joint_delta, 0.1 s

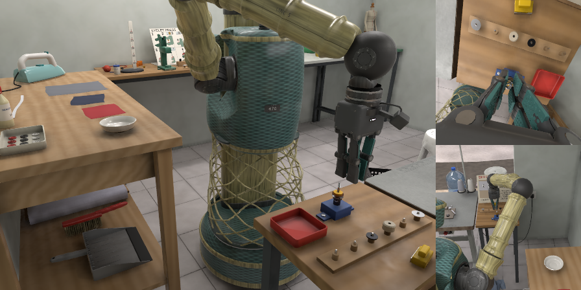R joints 131 15 45 87 -45 -67 27, 802 -20 112, 0 0 -100, 34 -94 0, 13. Torso joints 404. Base. Camera 1362 -383 420, -92 13 -38, 15 99 -1

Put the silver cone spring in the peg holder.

R468455510434510489494495 T501 B500500500
